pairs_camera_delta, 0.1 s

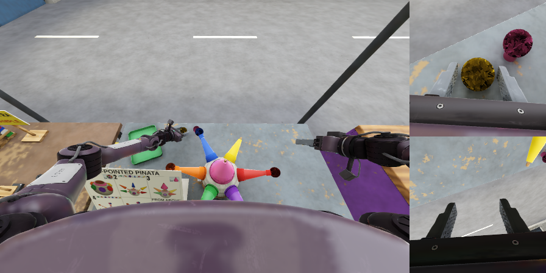R 404 27 543, -26 -3 97, -95 -16 -26, 62. L -140 -39 906, 50 -24 83, 79 52 -33, 57. Base. Head 0 57. Camera 1559, 0 -54 -84

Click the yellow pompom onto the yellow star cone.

R: position x=+0 y=+0 z=+0 | L: position x=+0 y=+0 z=+0 grip=-4 | base forward=+0 left=+0 turn_left=+0.0
